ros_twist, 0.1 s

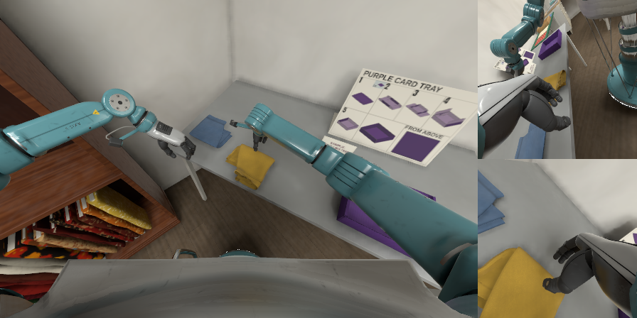R 566 -86 79, -11 6 -99, 87 -48 -12, 47, tips 15 16 124, 21 77 125, 4 78 125. L 452 203 153, 0 0 -100, 3 100 0, 35, tips 15 -22 125, 21 -72 126, 4 -72 125. Base. Head 0 55. Camera 124 0 601, 57 0 -82, 0 -100 0

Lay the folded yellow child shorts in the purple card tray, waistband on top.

right_twist: {linear: {x: -0.002, y: -0.010, z: -0.091}, angular: {x: 0.00, y: 0.08, z: -0.09}}
right_gripper: {position: 0.042}
right_thumb: {thumb_x: 0.000, thumb_y: 0.020, thumb_z: 0.000}
right_index: {index_x: 0.000, index_y: 0.000, index_z: 0.000}
right_middle: {middle_x: 0.000, middle_y: 0.020, middle_z: 0.000}
left_twist: {linear: {x: 0.000, y: 0.000, z: 0.000}, angular: {x: 0.00, y: 0.00, z: 0.00}}
left_gripper: {position: 0.035}
left_thumb: {thumb_x: 0.000, thumb_y: 0.000, thumb_z: 0.000}
left_index: {index_x: 0.000, index_y: 0.000, index_z: 0.000}
left_middle: {middle_x: 0.000, middle_y: 0.000, middle_z: 0.000}
cmd_vel: {linear: {x: 0.000, y: 0.000}, angular: {z: 0.00}}
head: {pan: 0.00, tilt: 0.00}
